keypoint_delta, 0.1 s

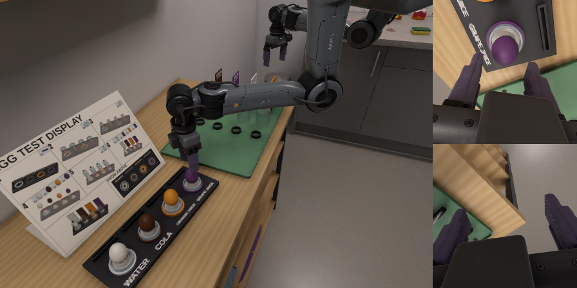R 254 528 1273, 0 100 0, 81 0 58, 94. L -106 555 607, 0 100 0, -49 0 87, 53. Base. Camera 680, -3 63 78, 100 4 0

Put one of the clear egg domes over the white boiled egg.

R500500500 L502500506490500516509500483 B500500500
